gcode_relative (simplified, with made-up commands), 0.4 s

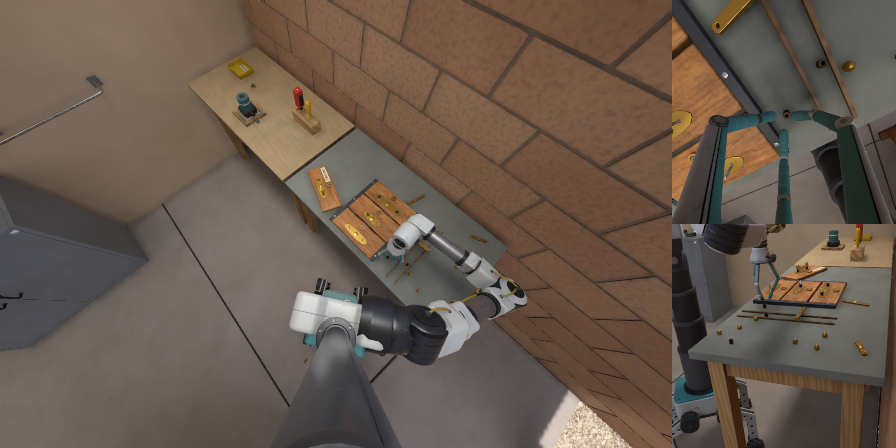R 334 -192 47, 0 0 -100, -99 11 0, 26, tips 0 -20 200, 17 10 200, -17 9 200. Base. Camera 31 2 1124, 35 8 -93, 21 -98 -1

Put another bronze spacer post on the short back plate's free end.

G91 G1 X-1.2 Y-0.4 Z-1.5 A0.0 B0.0 C0.0 S26.4
